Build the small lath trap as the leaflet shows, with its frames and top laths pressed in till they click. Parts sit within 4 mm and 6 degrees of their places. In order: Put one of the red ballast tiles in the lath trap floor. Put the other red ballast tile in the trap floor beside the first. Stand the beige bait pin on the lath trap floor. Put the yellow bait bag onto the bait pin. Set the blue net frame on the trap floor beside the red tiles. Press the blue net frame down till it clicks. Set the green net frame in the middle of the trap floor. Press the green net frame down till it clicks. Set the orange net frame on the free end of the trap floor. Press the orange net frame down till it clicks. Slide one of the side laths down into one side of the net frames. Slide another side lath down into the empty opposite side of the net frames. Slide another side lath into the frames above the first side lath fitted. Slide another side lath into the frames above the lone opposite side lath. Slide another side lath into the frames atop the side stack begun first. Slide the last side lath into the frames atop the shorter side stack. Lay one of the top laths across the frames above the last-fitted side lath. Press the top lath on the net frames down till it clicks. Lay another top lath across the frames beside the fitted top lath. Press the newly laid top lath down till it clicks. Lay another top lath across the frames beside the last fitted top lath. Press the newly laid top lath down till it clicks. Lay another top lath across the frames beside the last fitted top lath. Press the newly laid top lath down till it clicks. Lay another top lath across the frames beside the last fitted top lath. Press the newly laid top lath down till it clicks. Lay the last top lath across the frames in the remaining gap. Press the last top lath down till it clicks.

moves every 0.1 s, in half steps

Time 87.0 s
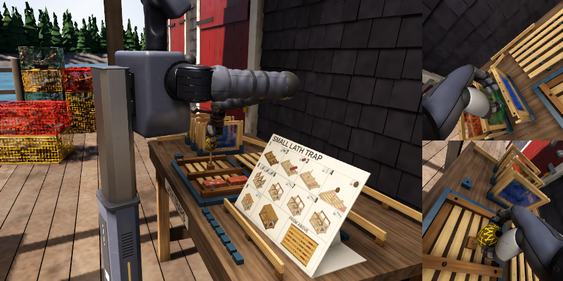C515 R501596589500600498486502599041t516517624i524574625m506573625r490543556l478542551e563522515 L498554652500600500405500469023t515472624i524435625m506434625r490460566l479461559e398528648

R498550499
R500550500
R498550499
R498546499e492528504
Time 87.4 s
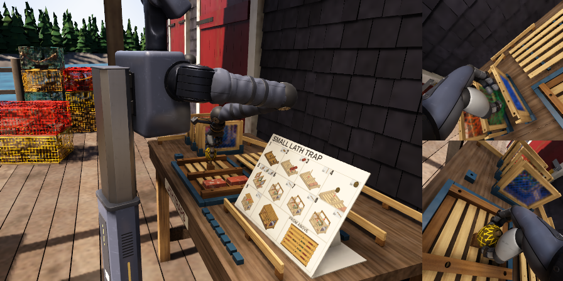C515 R501608589500600498486502599041t516517624i524574625m506573625r490543556l478542551e562532515 L498554652500600500405500469023t515472624i524435625m506434625r490460566l479461559e398528648

R500536500t500515498e495516504
R501524498e496518499
R501510498
hold
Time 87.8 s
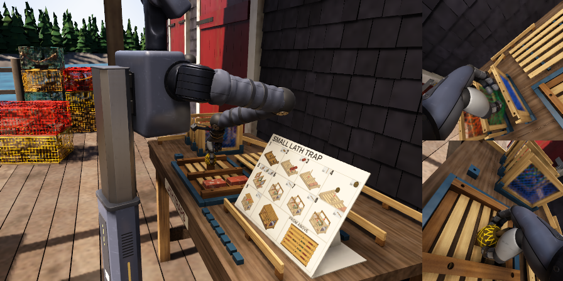C515 R501613589500600498486502599041t515517624i524573625m506573625r490543556l478542551e561535515 L498554652500600500405500469023t515472624i524435625m506434625r490460566l479461559e398527648

R500500500
hold
Rt501512498i499494499m500495499
Rt500504500i500498500m500498500
Rt500499500i500501500m500501500
Rt500498500i500502500m500502500
Rt500497500i500504500m500503500
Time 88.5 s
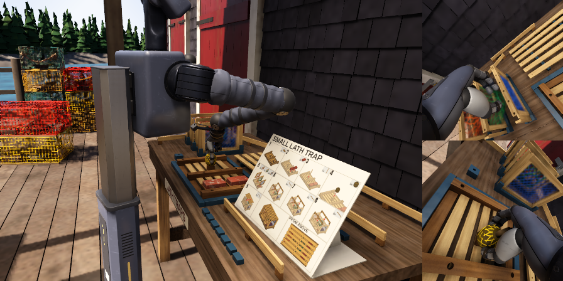C515 R501613589500600498486502599045t515514624i524575625m506575625r490543556l478542551e561535515 L498554651500600500405500469023t515472624i524435625m506434625r490460566l479461559e398527648

Rt500496500i500504500m500504500
Rt500494500i500508500m500509500r500498504l501498502
Rt500497500r500499504l501497503
Rr500498507l500498505
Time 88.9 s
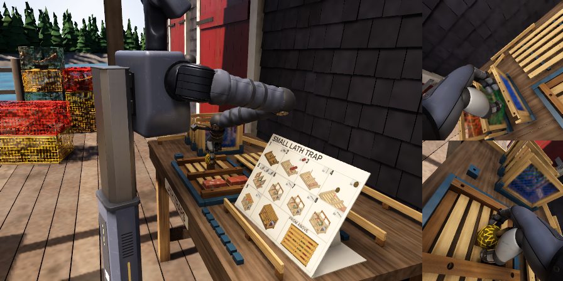C515 R501613589500600498486502599058t515510624i524583625m506583625r490541559l479539554e561535515 L498554652500600500405500469023t515472624i524435625m506434625r490460566l479461559e398527648

hold
R500496500r500500504l500500502 Lt500504500i500495500m500496500
R500474500r500500502l501500502 L503506502500506500500m500495500
R500450500r500500502 L508514506502514501500t500504500
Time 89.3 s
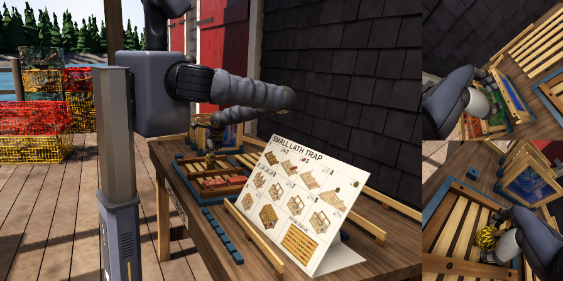C515 R501609589500600499486501599059t515510624i524584625m506584625r490541564l479539557e561533515 L499555652500600500404500472030t515475624i524431625m506431625r490460566l479461559e398528648

R500434500r500500502 L514520507502518501500
R501430498l500500502e506444502 L518522510503522499500
R500430500r500500501 L519526511503528499500
R501436498498500499500 L523532513503532499500
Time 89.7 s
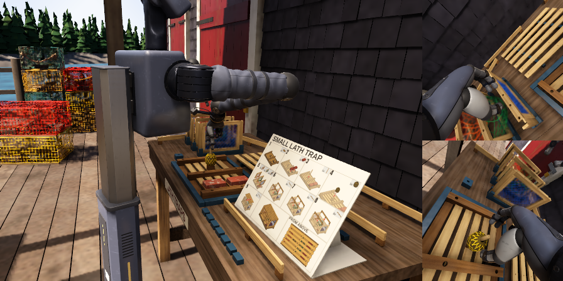C515 R501594589500600499486501599059t515510624i524584625m506584625r490541566l478539559e563522515 L503561654500600502400500491032t515477624i524430625m506430625r490460566l479461559e401530648

R515448489498506499500 L524536514503534499500
R532460478498514499500 L524536514503534499500
R555464462497524501500e521470449 L524532514503534499500
R574464449494532501500e527462429 L524528511506532499500
